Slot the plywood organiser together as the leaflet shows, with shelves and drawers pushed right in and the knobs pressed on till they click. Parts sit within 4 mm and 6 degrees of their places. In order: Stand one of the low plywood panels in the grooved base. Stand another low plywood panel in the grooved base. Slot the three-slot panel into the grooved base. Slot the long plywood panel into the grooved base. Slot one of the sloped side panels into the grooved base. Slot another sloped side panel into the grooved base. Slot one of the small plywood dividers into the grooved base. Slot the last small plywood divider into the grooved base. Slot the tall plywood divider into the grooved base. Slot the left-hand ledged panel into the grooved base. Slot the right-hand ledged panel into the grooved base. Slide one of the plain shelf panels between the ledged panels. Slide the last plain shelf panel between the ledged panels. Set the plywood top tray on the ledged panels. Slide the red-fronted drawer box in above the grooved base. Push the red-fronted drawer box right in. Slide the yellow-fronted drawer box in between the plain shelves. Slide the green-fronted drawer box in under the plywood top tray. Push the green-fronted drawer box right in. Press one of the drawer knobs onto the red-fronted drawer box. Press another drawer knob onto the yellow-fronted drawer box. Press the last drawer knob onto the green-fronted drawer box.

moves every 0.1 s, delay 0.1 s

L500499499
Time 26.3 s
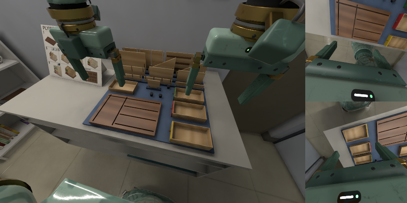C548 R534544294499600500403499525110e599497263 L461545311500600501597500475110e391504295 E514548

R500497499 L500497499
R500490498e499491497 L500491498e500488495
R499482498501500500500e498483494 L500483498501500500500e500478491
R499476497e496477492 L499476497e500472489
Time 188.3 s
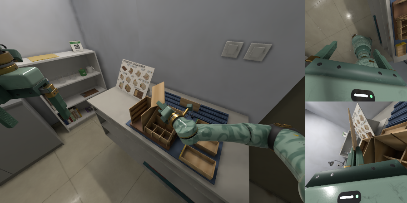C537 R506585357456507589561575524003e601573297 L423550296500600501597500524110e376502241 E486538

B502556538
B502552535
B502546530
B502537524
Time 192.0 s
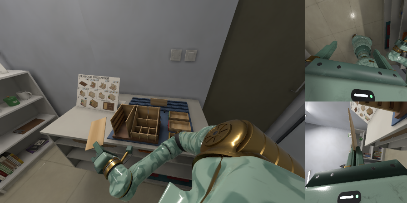C533 R434605321429498570526592528003e533602325 L398551237499600500563500578110e394504165 E449533

R511524487491513510500
R511523491491513510500
R511522494491513510500
R512521497491513510500
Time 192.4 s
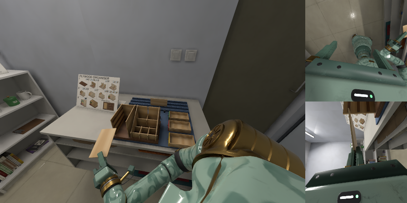C533 R439615316443498582515598512003e532613309 L398551237499600500563500578110e394504165 E449533

R510518501491512510500
R509514505492511509500
R506508508495507506500
R504503509497503503500
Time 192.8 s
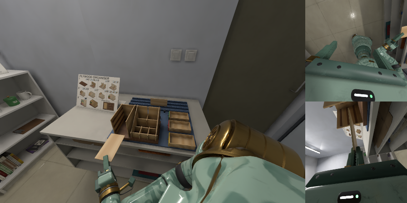C533 R443622316458502591502600499003e531618297 L398551237499600500563500578110e394504165 E449533

R502501507
hold
hold
hold
hold
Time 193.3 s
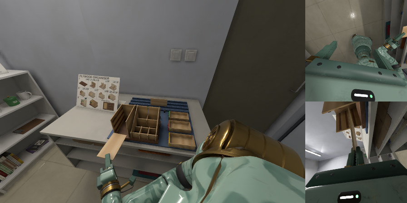C533 R443622319459503591501600498003e532618297 L398551237499600500563500578110e394504165 E449533

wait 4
R499500500
hold
R500499499
hold
R501499502
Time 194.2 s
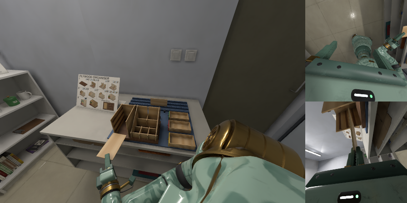C533 R443622319459502591501600498003e532618297 L398551237499600500563500578110e394504165 E449533

R500500506500502500500
R500500509500503500500e496498504
R499499510
R498499508500502499500
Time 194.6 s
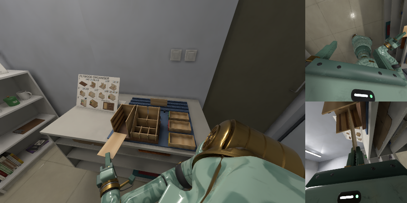C533 R443622321461502592501600498003e531618297 L398551237499600500563500578110e394504165 E449533

R497499505
R497500501500500500500
R498500501
R502500502500497500500
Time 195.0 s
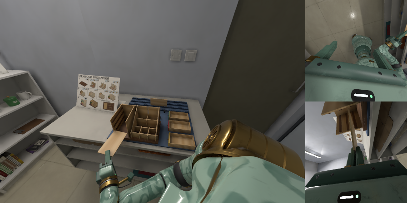C533 R442622323463503593501600498003e529617298 L398552237499600500563500578110e394504165 E449533

R507499506500494500500
R510500509500492500500
R510499511500493500500
R508499509501495500500
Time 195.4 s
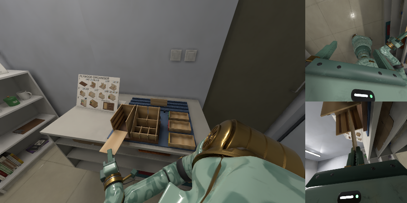C533 R444622325457503590501600497003e534616303 L398552237499600500563500578110e394504165 E449533

R504499505
hold
hold
hold
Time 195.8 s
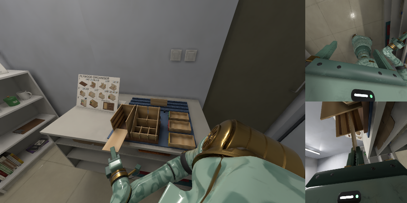C533 R446622328453502588502600498003e538614307 L398552237499600500563500578110e394504165 E449533

R502500509
R504501520
R506501532501500500500
R507501539e509486525
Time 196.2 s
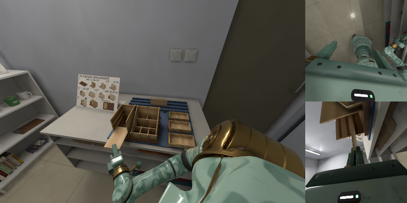C533 R447623332453502588502600498003e539613309 L398552237499600500563500578110e394504165 E449533

R507501543501500500500
R507502543501500500500
R507502540501500500500
R506501535501500499500
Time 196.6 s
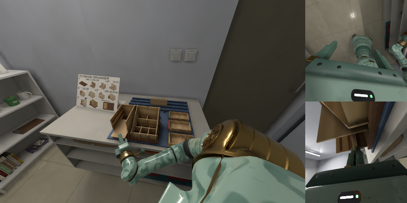C533 R450623351453501588501600500003e543607319 L398551237499600500563500578110e394504165 E449533

R505500525
R503500517
R502500508
hold
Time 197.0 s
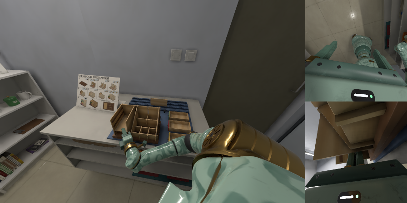C533 R452624361453501588502600501003e546603324 L398551237499600500563500578110e394504165 E449533

hold
R500500500500500500513
hold
hold
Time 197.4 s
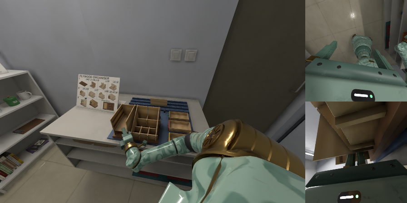C533 R452624361453501588502600501016e546603324 L398551237499600500563500578110e394504165 E449533

hold
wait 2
R503499491
R505499481
R507498472e504506492
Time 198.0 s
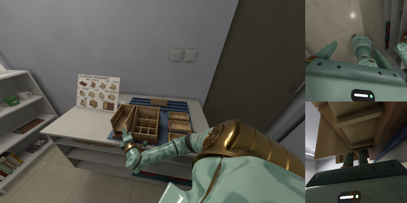C533 R453624359452501588502600500016e546603323 L398551237499600500563500578110e394504165 E449533

R508497468501499499500e505506491
R508494473503497496500e509500497
R508492482505494492508
R508490489507491489500
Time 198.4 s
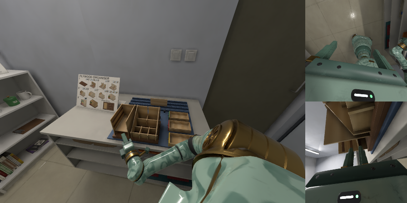C533 R456622347450501587506600503016e549605321 L398551237499600500563500578110e394504165 E449533

R509490493508490487500
R511490497508490487500
R512491499508490487500
R511493500507492490500
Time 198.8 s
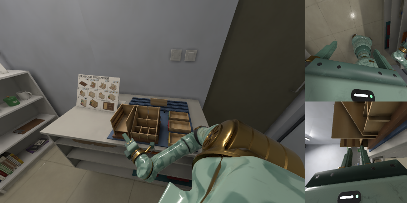C533 R460618345438502579524596516024e556597327 L398552237499600500563500578110e394504165 E449533

R508495500505494493500
R504497500502497496500
hold
hold
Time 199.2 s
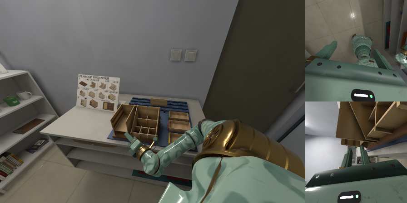C533 R462616345433504574531592523024e561590332 L398552237499600500563500578110e394504165 E449533

hold
R500497500 L501497500
R500491500e507499491 L501491499e503491499
R501482500500500501500e512496483 L501483499e505481498
R502475499e513492480 L502476499e507474498
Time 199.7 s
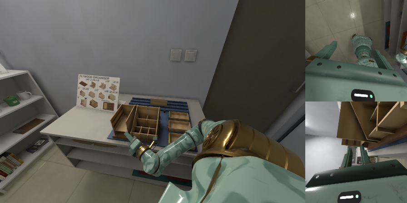C533 R462616345433504574531592523024e562590331 L397551237499600500563500578110e394504165 E449533

R502473499e511490482 L502473499e507474499
R500474500501500500500e509489483 L500474500e506476499
R500478500e507488485 L499478500e504477499
R500479500e506488485 L500480500e504478499
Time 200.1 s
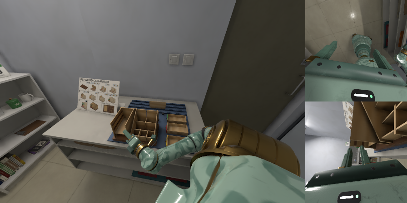C533 R460614347433504574531592523024e564595325 L395549239499600500563500578110e394502167 E449533

R500479500e506488485 L500479500e504478499
R501479500e505489484 L500479500e504478500
R501480500e505490482 L500480500e503478500
R500483500e505491479 L500484500e502480500
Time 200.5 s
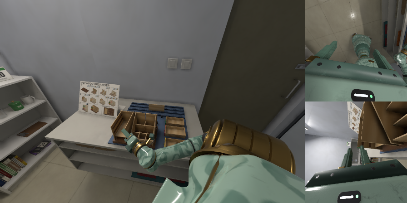C533 R458614349433504574531592523024e564600321 L393550241499600500563500578110e393502168 E449533

R500491499e503497478 L500491500e500487500
Re502503484 L499498500e500495500
R500500500
hold
